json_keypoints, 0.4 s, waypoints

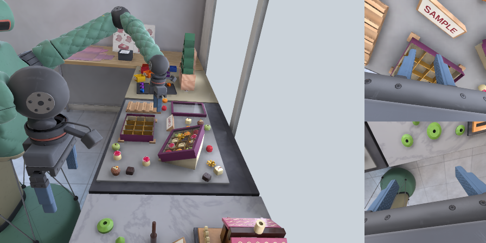R 545 -564 1052, 0 0 -100, 0 -100 0, 110. L 729 53 928, 0 0 -100, 36 -93 0, 36. Base. Camera 745 -923 1428, 10 86 -50, 99 -6 9
{"right": {"points": [544.8, -563.9, 1171.8, 544.7, -498.8, 1051.8, 544.6, -628.8, 1051.7]}, "left": {"points": [729.5, 53.1, 1048.5, 739.2, 26.8, 928.4, 719.1, 79.2, 928.5]}, "base": [0.0, 0.0, 0.000]}

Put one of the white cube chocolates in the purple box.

{"right": {"points": [545.2, -564.0, 1171.6, 544.9, -499.0, 1051.6, 544.8, -629.0, 1051.5]}, "left": {"points": [849.5, 76.0, 1024.1, 872.0, 58.2, 904.3, 827.5, 92.0, 904.0]}}
